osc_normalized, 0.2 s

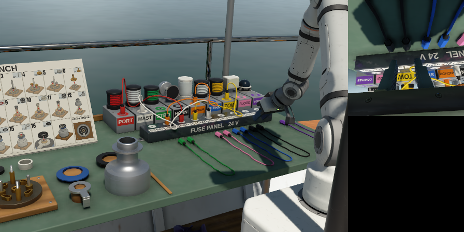R 599 -219 917, 71 0 -71, 1 100 1, 28. Camera -517 771 1429, 82 -46 -34, -48 -88 3

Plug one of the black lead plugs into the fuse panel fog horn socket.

[0.062, 0.007, -0.091, 0.000, 0.000, 0.000, 0.48]
